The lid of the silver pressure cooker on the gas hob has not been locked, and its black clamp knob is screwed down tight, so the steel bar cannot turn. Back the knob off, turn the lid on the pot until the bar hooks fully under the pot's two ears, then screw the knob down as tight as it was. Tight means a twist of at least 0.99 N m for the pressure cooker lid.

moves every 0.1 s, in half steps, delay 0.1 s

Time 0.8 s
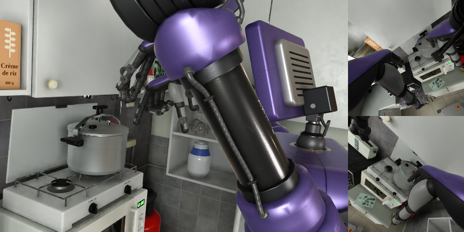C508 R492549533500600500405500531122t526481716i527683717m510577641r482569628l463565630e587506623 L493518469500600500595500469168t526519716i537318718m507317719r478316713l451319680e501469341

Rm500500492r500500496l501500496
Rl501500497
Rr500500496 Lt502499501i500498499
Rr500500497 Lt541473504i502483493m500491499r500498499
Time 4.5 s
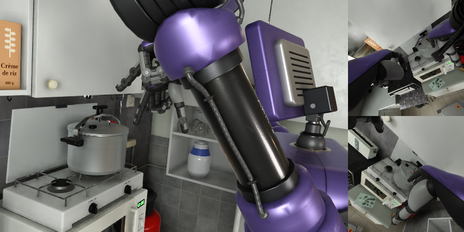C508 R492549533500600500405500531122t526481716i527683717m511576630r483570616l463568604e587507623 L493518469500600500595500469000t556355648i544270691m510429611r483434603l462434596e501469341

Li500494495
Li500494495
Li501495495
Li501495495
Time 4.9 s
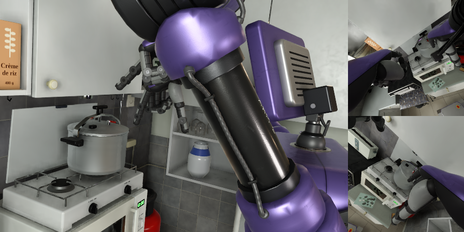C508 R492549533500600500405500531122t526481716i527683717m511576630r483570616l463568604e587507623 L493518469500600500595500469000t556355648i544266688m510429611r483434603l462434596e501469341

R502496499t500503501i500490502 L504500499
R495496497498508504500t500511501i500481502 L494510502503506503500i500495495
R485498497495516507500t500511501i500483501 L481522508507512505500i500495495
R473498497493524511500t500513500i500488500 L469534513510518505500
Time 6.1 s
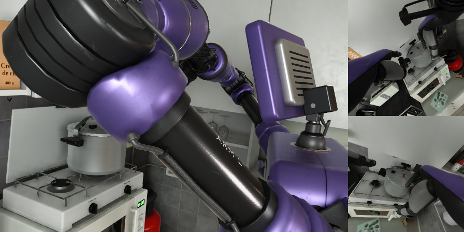C508 R475548536475596490432490573062t527520718i527641719m511576630r483570616l463568604e583503619 L473539479491598517577518438000t556355648i545262684m510429611r483434603l462434596e481489328

R476498521490530516500t500504500i500498500m500500501r500501500l501500500e472508492 L457546518514522507500i501495495
R477498525490528516500t500504500m500500501r500500501e475510495 L459546517515522505500i501495495
R479500528490528513500 L459546517515522505500i500495495
R480500533489530515500 L457546518516522507500i500495495
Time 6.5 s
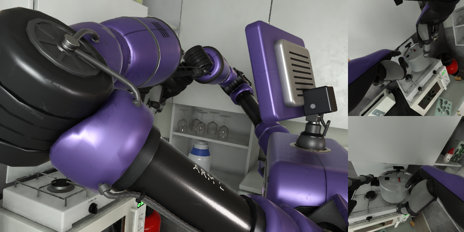C508 R469548540463592489449490585056t527524718i527637719m511576630r483570616l463568604e581503617 L465548483490596525566525429000t556355648i546257680m510429611r483434603l462434596e472503321

R480500535490530516500 L455548518515522508500i500495495
R481500540492528515500e488502495 L456548519514522507500i501496495
R484498543490528516500e498490491 L457546518515522505500i501496495
R485498544490530516500e495494494 L456546516515522505500i501496495
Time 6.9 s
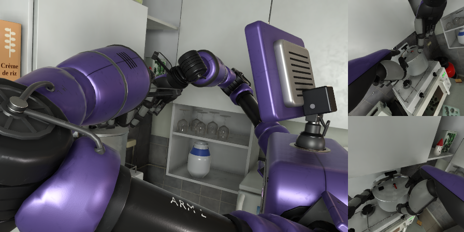C508 R462548548450586491470493595056t527524718i527638719m511576630r483570616l463568604e581503618 L455558489490594534550534421000t556355648i546252674m510429611r483434603l462434596e464519315

R487498546490530516500e483506499 L456546516516520507500
R487498543493526514500 L461544515515518505500i500496495
R490500538493520511500 L466534513512514505500i500496495
R495500522497512505500 L481518506
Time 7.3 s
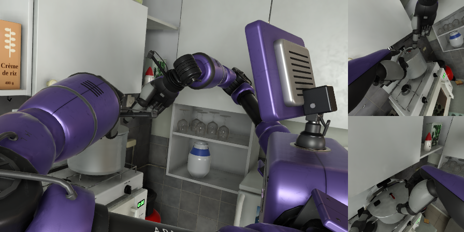C508 R457548560437578496493499600057t527524718i527638719m511576630r483570616l463568604e583502618 L445568494493589544533544417000t556355648i546250671m510429611r483434603l462434596e459534312

hold
L504496499503498500500
hold
hold
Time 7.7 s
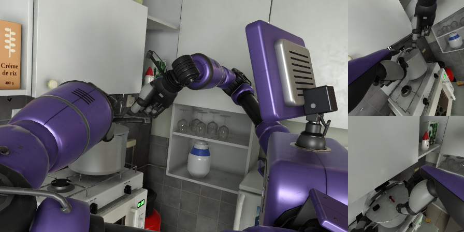C508 R457548562436577498496500600057t527524718i527638719m511576630r483570616l463568604e583503619 L443569494493588546532546417000t556355648i546248669m510429611r483434603l462434596e458538311

hold
R504498499
hold
R510494497
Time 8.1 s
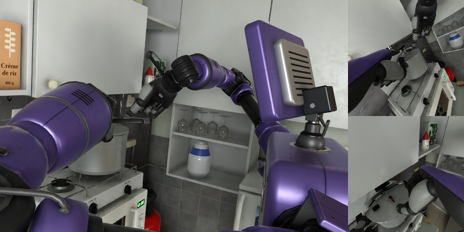C508 R457548562436577498497500600057t527524718i527638719m511576630r483570616l463568604e582503618 L443570494493588547532546417000t556355648i546248669m510429611r483434603l462434596e458538311

L504498499
hold
hold
hold
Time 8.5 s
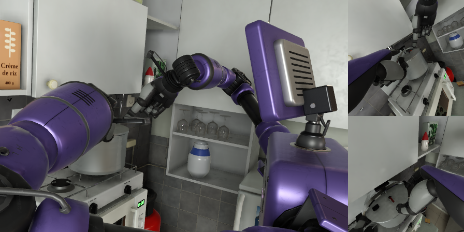C508 R457548562436577498497500600057t527524718i527638719m511576630r483570616l463568604e583503618 L443570494493588547532546417000t556355648i546248669m510429611r483434603l462434596e458538310

R489510502498494501500 L503500531e484500546
R472524508498488501500 L503504566
R463536518500486500500 L502508585
R464536520500486500500 L503508587
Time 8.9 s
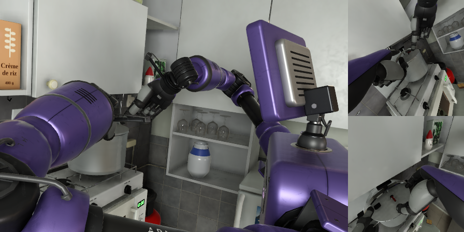C508 R453551562437577495491500600057t527524718i527638719m511576630r483570616l463568604e583505620 L443570503494588546532546417000t556355648i546248669m510429611r483434603l462434596e457537317

R481526506500490503500 L511500577
R502516493 L520494570e482504584
R511514491 L521492574e485504581
R509522495i499500500 L515496579e487510583
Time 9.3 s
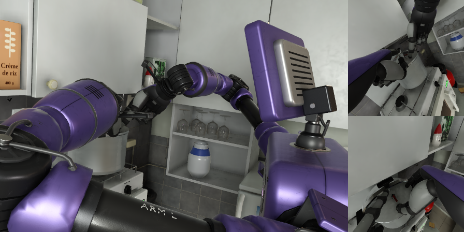C508 R450556564437577491485499599057t527524718i527640719m511576630r483570616l463568604e583511624 L444571520494589545532544416000t556355648i546248669m510429611r483434603l462434596e453534334

R504530499 L500502571e487518574
R504536499t498501500i498500500 L486502554e490520559
R500536497i497500500 L476498536
L472498526
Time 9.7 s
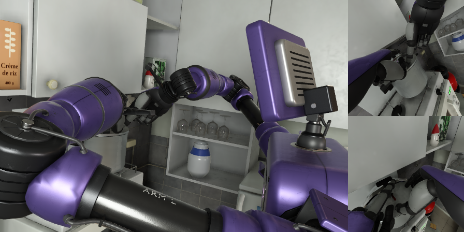C508 R451557563434575492486498599058t531524718i529640719m511576630r483570616l463568604e583511624 L444571533494589545532544416000t556355648i547248669m510429611r483434603l462434596e452533349

R497534500t495504500i498495500m500500498r500500498l500500499 L470500523i499496495
Rt495507499i498491499m500499494r500500495l500500495 L467500520i496496494
Rt495509499i498488499r500500495l501501495 L478500514i493495494
Rt494509499m500500494r500500495l502501496 Li490495494
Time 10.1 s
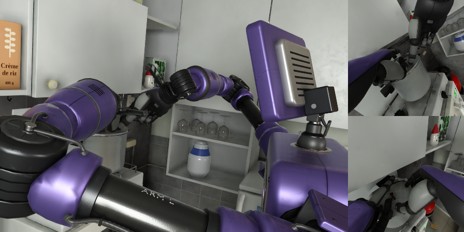C508 R451558563434575493486497599056t533526718i529641719m511576627r483570614l463568602e583512624 L439571537493589546530546416000t556355648i550248669m510429611r483434603l462434596e451534353

Rm501500494r500500495l501501496 L496498501i489495494
Rt494506500i498490500m501500494r500501495l501501496 Li491496494
Rt493503500i497494500m500500495r500501495l500501496 Li494496495
Rt493501500i497496500m500500495r499501495l500501496 Li498496494
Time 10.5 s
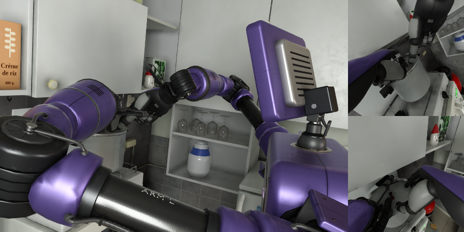C508 R451558564434575493486497599051t533529718i530638720m512576618r483570606l463570596e583512624 L438571538493588546529546416000t556355648i543247668m510429611r483434603l462434596e451535354

Rt493499500i497498500m500502497r499502497l500501497 Li502496494
Rt493498500m500501501r499502499l500500501 L487496503i504498497
Ri497499500m500501504r500501503l501499503 L475496505i504504504
Rt493497500m500500506r500500504l501499504 L475498505i501509510
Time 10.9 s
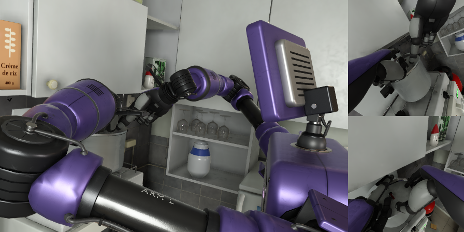C508 R451558563434575493486497599052t533529718i530638720m511577616r483572603l462571594e583512624 L437571538492588546530546416000t556355648i549247668m510429611r483434603l462434596e451535354

Rm500500506r500499505l501499504 Li495510511
Ri497500500m500499505r500499504l501499504 Li489507508
Rt493497500m500499504r500500504l501499503 Li488506507
Rm500500503r500500503l501500502 Li488504505
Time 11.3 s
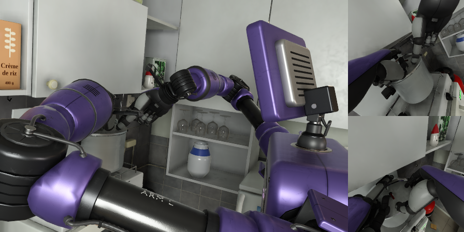C508 R451558563434575493486497599052t533529718i530638720m511576623r483571609l463569599e583512624 L435570539492587548529548417000t556355648i550254675m510429611r483434603l462434596e451536354

R499532498l500500502 L510504481498496494500i489503504
R499534498m500500502 L533500456499498493500i489502501
R500536497r500500501 L541496428501498492500i492498497e500508442
R499540496l501500501 L533496409500502494500i502496495
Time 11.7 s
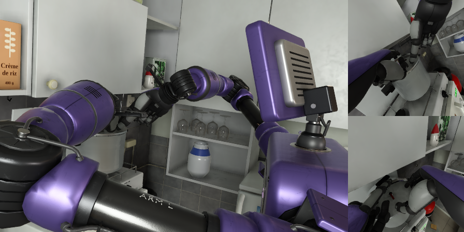C508 R451558564434575493486497599053t533528718i530638720m511576626r483571612l462569601e583512624 L440570533493587549529548417000t556355648i538257678m510429611r483434603l462434596e451536349

L493500409498504494500i507497497
L446506422496506493500i507499499
Rm500500501r500499501 L408508460496508493500i504499500
Rt493498500 L391508502496508493500
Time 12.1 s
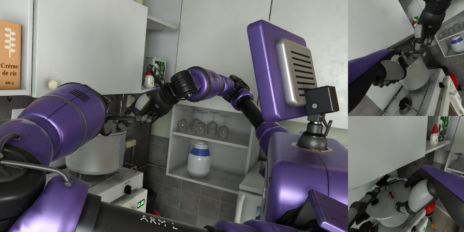C508 R451558563434574493486496599053t533528718i530639720m511576627r483571613l463569602e583512624 L435570515495586550527550418000t556355648i545253674m510429611r483434603l462434596e452539330

L420504532499506493500
L465504546502504496500i501498497
L500504540503500500500i501497496
L512500529504500502500i501499498
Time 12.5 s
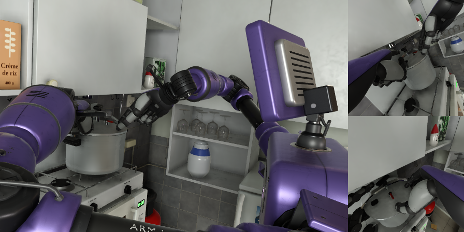C508 R451558563434575493486497599054t533527718i530638719m511576627r483570613l463569602e583511624 L422571521503587550524548416000t556355648i546251673m510429611r483434603l462434596e449548337

L521500516503498503500i500502502e497504521
L534502505i500504504e501492510
L538500499500496503500i503506506e501492504
L536500496498498504500i507507507
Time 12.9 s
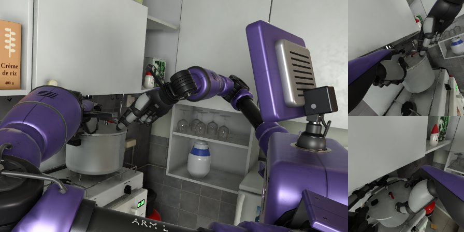C508 R451558563434575493486497599054t533527718i530638719m511576627r483570613l463569602e583512624 L425571523503586551525549417000t556355648i542251672m510429611r483434603l462434596e449545339

L532500494497500505500i510508508
L530502495497502505500i510507507
L528502499495502507500i510506506
L530502504i510503504
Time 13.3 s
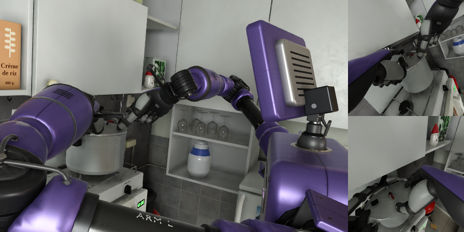C508 R451558563434575492485497599054t532527717i530638719m511576627r483570613l463569602e584512625 L431570522500586551530549418000t556355648i545256677m510429611r483434603l462434596e451541336

L532502510495504507500i510501502
L533502511i511497497
L531502515495506507500i511496495
L530500519494506505500
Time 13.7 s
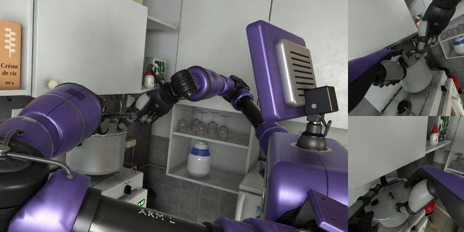C508 R451558563434575493486497599054t532527717i530638719m511576627r483570613l463569602e584512625 L434570522498586551531549419000t556355648i545256678m510429611r483434603l462434596e452538336

L527500522492504507500i509496495e497492539
L524500525i507496495
L521500524495504507500i504496495
L515500527i499496495
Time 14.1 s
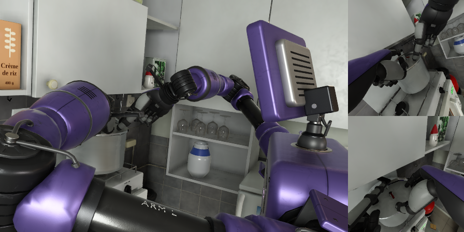C508 R451558563434575494486496599053t533529717i529640720m511576627r483570613l463569602e583511624 L439570526496587550532548418000t556355648i552251673m510429611r483434603l462434596e452535339

L509500526494502505500i494495494
L505502527493500504500i492495494
L501502528494498502500i491495494
Rt494498500i497496500m500500499r499500499 L496500530i493496494
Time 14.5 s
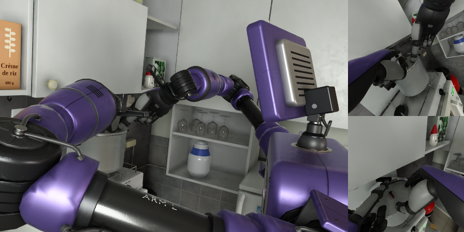C508 R451558563434575494487496599054t533529717i530641720m511576627r483570613l463569602e583511624 L441570530494587548531548418000t556355648i545250672m510429611r483434603l462434596e452534344

Rt494500500i497493499m500500497r499501497l500500498 L490500525i497496494
Rt494503500i497490499m500500494r500500495l501501496 L486500520496496498500i501496495
Rt494506500i497487499m500500494r500500495l501501496 L488502513i506496495
Rm500500494r500501495l501501496 Li507496495
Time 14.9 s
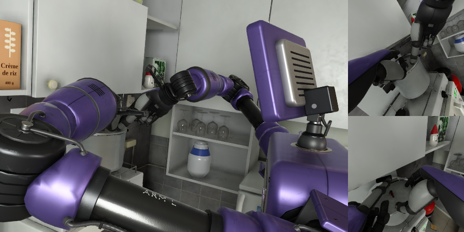C508 R451558564434575494486496599054t533529718i530643719m511576623r483570609l463570599e583511624 L439569534492587548530548418000t556355648i544252673m510429611r483434603l462434596e452533349

Rt493505499i497488499m500500495r500501495l501501496 Li507496495
Rt493504499i497489499m500500495r500501495l500501496
Rt493502500i497490500m500500495r500501495l500501496 Li500496495
Rm500501495r499501496l500501496 L498502510i495495494
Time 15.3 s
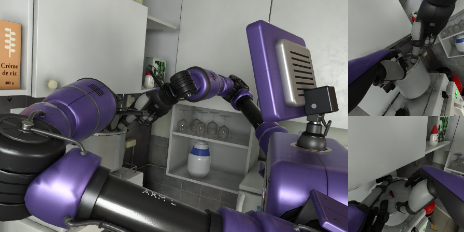C508 R451558564434575494487496599054t533529717i530643719m511576616r483571603l462571594e583511624 L438569534493587548531548418000t556355648i551250672m510429611r483434603l462434596e452533349

Rt494503500i497489500r499502497l500501497 L495504515i490495494
Rm500502497r499502498l500501498 L492504515i489495494
Rt493503499r500502498 Li489496494
Rt494503499i497488499r500502498 L494502505i491496494
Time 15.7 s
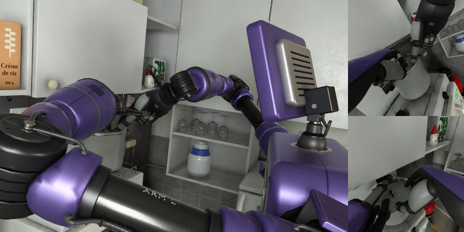C508 R451558564434575494486495599054t533530718i530643720m511578611r482573599l462573590e583511624 L438570536492587548529548417000t556355648i545249670m510429611r483434603l462434596e452533351

Ri497489499r500502498 Li494496494
Rt494501500i497490499 Li498496494
Rt494500500i496492499r499501500 L502502487i503496495
Rt494499500i496494500m500500503r499500502l501499502 L515504469i506496495
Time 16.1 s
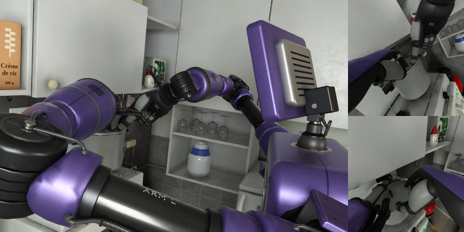C508 R451558564434575494486495599053t532530717i530641719m511578610r483575598l461573589e583511624 L438570536492587548529548417000t556355648i543250672m510429611r483434603l462434596e452533351

Rt494498500i496496500m500499505r500499504l501499504 L526504444i508496495e502504462
Rm500499507r500498505l502498505e479516500 L527504424i503497496e503506442
Rt494498500m500499507r500498506l501498505 L506504415497500497500i499499499e503518429
Rt494497500i496497500m500499506r500498505l501498504 L480510412i497501501e503528426
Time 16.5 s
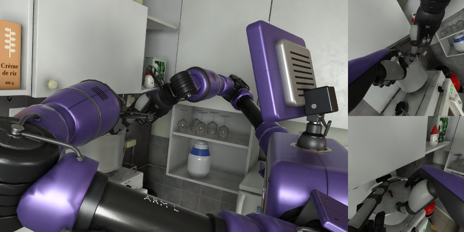C508 R451558564434575494486495599054t532529717i530640719m511577617r482573603l462571594e583511624 L443570523492587548532548418000t556355648i549246667m510429611r483434603l462434596e453533340

Rm500499505r500499505l501499504 L456516414498504494500e503538429
Rt500497500i497500500m499500510l500500503 L441520419501504492500i499503503e502548432
Rt500498500i496500500r500500504l500500503 L431522425502504487500i499505505
Rr500500504l501500503 L446518449i499505505
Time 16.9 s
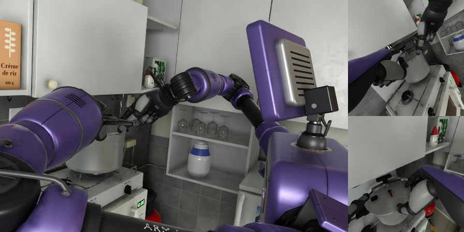C508 R451559563434575496486493599056t526526717i530640719m511576627r483572609l462569599e583510623 L433572505494586550531549419000t556355648i547249670m510429611r483434603l462434596e455538321

Rm500500501r500500504l501500503 L475510480500502494500
Ri495497501r500500503l501500503
Ri494497501r500499502l501499502
Rr500499502
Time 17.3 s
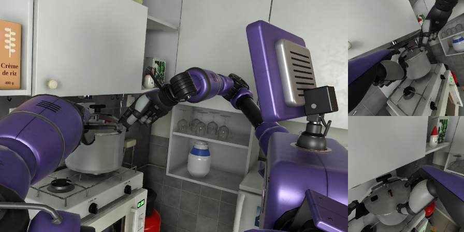C508 R451558563434575496486493599057t526525717i530640720m510577630r483572614l462569603e582510623 L429574500499585552532550419000t556355648i546253674m510429611r483434603l462434596e455544314

Ri493498500
R498502501500500500500i493497499 L501502502500500500500
R500502503i492497499
hold
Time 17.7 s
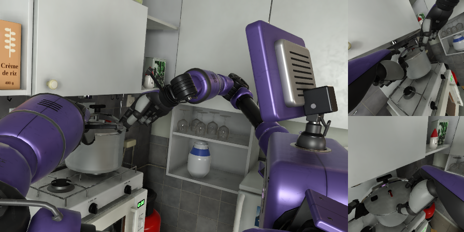C508 R451558564433574498486489598058t526523717i524638719m511576630r483571615l463568604e582509623 L428575500498586551532549419000t556355648i546253674m510429611r483434603l462434596e456544314

Ri502501500
hold
R502500499t500499500i503503500 L492502494502500499500
R499486498i502504500 L470506481503502497500
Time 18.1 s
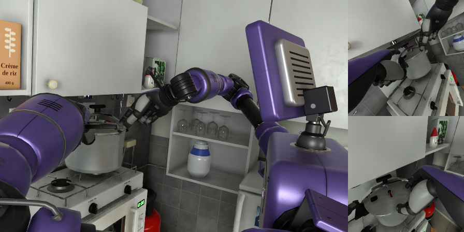C508 R451558564433574497486492599057t527524717i525638719m511576630r483571616l463568604e582510623 L428574500498586551532549419000t556355648i546253674m510429611r483434603l462434596e456544314

R494480500494502500500i501503500 L447516469503502495500
R489484502491506502500i500501500 L430530465507500489500
R481496506490508503500i500499500 L434544472508498485500
R479502510490508503500 L446556486510496484500
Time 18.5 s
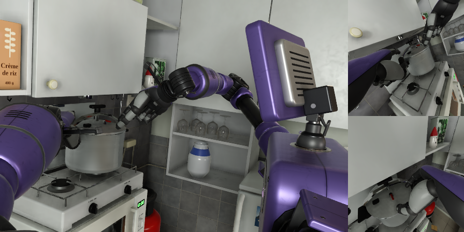C508 R450555564433574495488496599059t526523717i527641719m511576630r483571616l463568604e582509623 L418577495502585553533550420000t556355648i546253674m510429611r483434603l462434596e455551311

R482502510490506503500 L459560495508494485500e484588519
R494506505494504502500 L466564500507492484500e484602530
R503512500 L469564503508492485500e486610533
R505518496i499500500 L474556509507494489500e488612542
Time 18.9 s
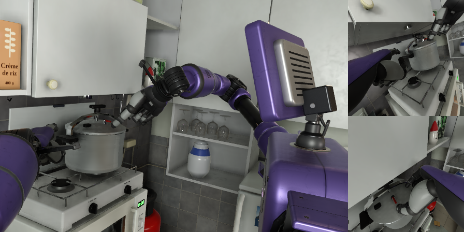C508 R445556566432573494493502600059t527523717i527641719m511576630r483571616l463568604e580511623 L408590494511581558541549424000t556355648i546253674m510429611r483434603l462434596e453568311

R505522496i498500500 L479538515e489602552
R505524496 L488520523e489598564
R504528499i497499500 L490516525e494610573
R504536499t498500500i496499500 L493516535e494586576
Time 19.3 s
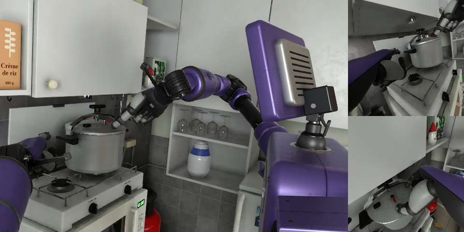C508 R446557566430571496493499600059t528523717i529641719m511576630r483571616l463568604e580511623 L403599497514578560546549426000t556355648i546253674m510429611r483434603l462434596e452588317

R505542496493500495500 L498516547e490544572
R502544490492506494500t496500500i495499500 L506508550
R501542486491514489500t494500500i494499500 L510504542
R496540477491522487500t492500500e423486450 L508498525
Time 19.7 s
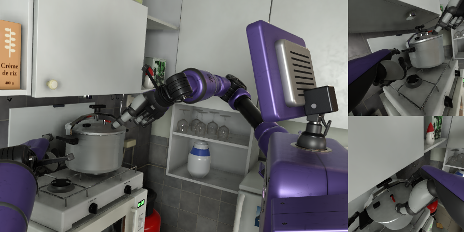C508 R447557565428570499496498600060t531523718i530641719m511576630r483571616l463568604e579511622 L403602506514579560546549425000t556355648i546253674m510429611r483434603l462434596e451598328

R493538467490530485500t491501500i493499500e413466427
R490538464490532482500t490500500i492498500e412456410
R488538465489532481500t495502500i496498500e417458403
R487536469487532479500t496504500i497493500m500500497r500500497l500501498e424462402
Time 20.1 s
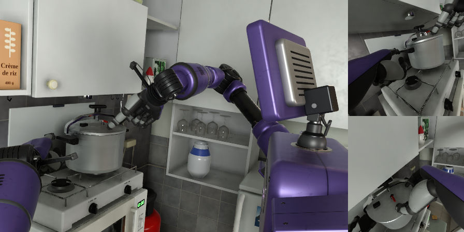C508 R446557560431572511514499599059t530524718i529643720m511576630r483571616l463568604e568500608 L403601507513579560546549426000t556355648i546253674m510429611r483434603l462434596e451597330

R484536472486532480500t497509499i498489499m501499494r500500495l501501495e427472402 Li501500500
R481534474486532480500t497511499i498487499r500500495e428480404 Li503502503
R478532474486530480500t497513499i498485499m500500494r500500495l501501496e429488405 Li505505506
R480532477486526483500t496511499m500500494r500501495l501501496e438496416 Li507505506
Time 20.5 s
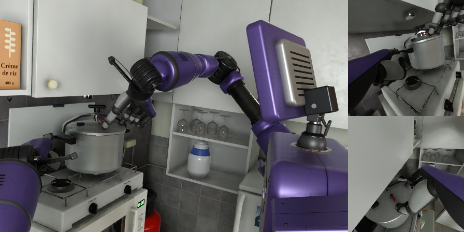C508 R444557554446580524541500591055t531527717i530642720m511576624r483571610l463569599e558487586 L403601508513578561547549427000t556355648i544252673m510429611r483434603l462434596e451597329

R481532484488520486500t495505500i497489499m500500495r500501495l501501496e449502431 L504500505500502503500i509505505
R486532493492510494500t496499500i497493499m500500495r500501495l500501496e458512460 Li510504504
Rt495495501i497495500m500500495r499501495l500501496 L507502505i510504503
Rt496494501i498497500m500501496l500501497 Li509502501
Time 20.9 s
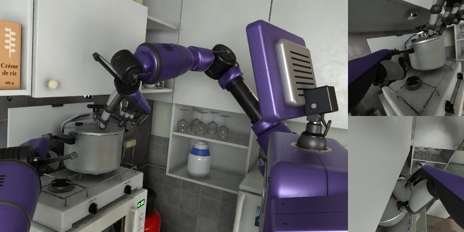C508 R443557551455585527553501585047t531534717i528639719m511576616r483572604l463571594e553482571 L402601507513578562549549428000t556355648i547253675m510429611r483434603l462434596e451597329

Rt496493501i498498500m500501500r499502499l501500500 Li507500499
Rt496493501i498500500m500501503r500501502l501499503 Li505500499
Rm500500506r500500504l501499504 Li503499499
Rt496493500m500499506r500499505l501498505 Li502499500
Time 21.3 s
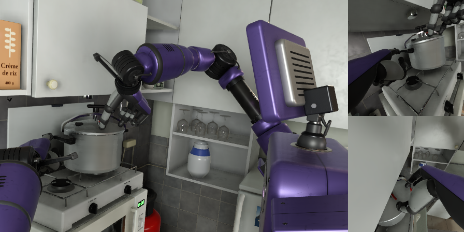C508 R443557551454585527552501585051t530531717i528640719m511577616r483573604l462571594e553481571 L402602507514578562549549428000t556355648i548253673m510429611r483434603l462434596e451597329

Ri498499500m500499505r500499505l501499504 Li500500501
R496532501i498500500m500500504r500499504l501499503 Li501502502
Rm500500504r500499503l501500503 Li502501500
Rr500500502 Li505499499
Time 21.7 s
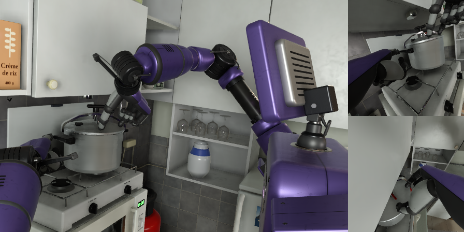C508 R443557552454585528552500585055t530527717i529640719m511576623r483571610l463569599e553481570 L402601507513578561548549427000t556355648i544252673m510429611r483434603l462434596e451597329

Rm500500502r500500502l500500502 Li506501500
Rt497498501m500500502 Li508502502
Rr500500501 Li509501501
Li509503503
